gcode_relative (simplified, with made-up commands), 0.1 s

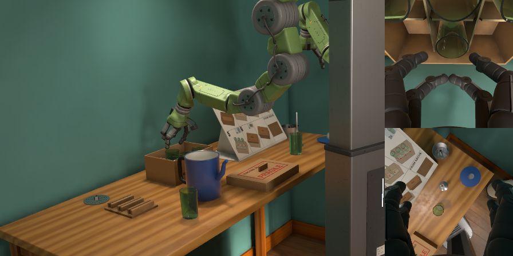R 491 -291 375, 35 -23 -91, -55 -84 -1, 126, tips 18 -74 147, 18 74 147, -18 74 147, -18 -74 147. L 572 354 133, 45 16 -88, -33 94 1, 62, tips 19 38 146, 18 -40 147, -18 -8 141, -18 8 141. Base. Camera -1169 1215 640, 85 -47 -23, -50 -87 -7

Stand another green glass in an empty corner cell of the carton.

T2 G91 G1 X-5.5 Y-22.5 Z7.6 A0.2 B0.7 C-2.5 S61.4
